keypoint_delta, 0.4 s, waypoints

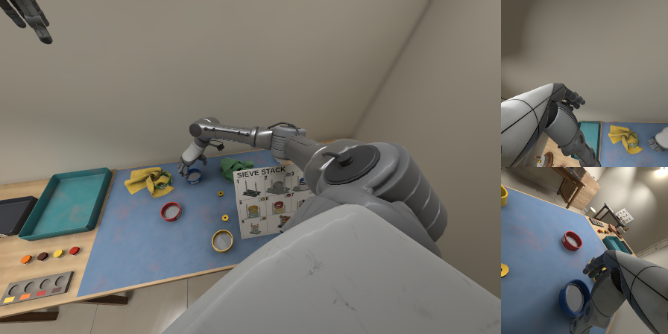R -258 701 535, -9 99 10, -76 -1 -65, 91, tips 10 -2 133, 25 105 135, 7 105 135, -11 105 131. L -393 113 426, 0 100 0, 69 0 -73, 104, tips 9 10 133, 25 -112 135, 6 -113 135, -11 -113 131. Base. Head -43 52. Camera 782, 0 79 62, 100 0 0

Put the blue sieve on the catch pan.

R477523502487499505506501498t500500501i500500500m500500500r500499500 L500500500 B500500500
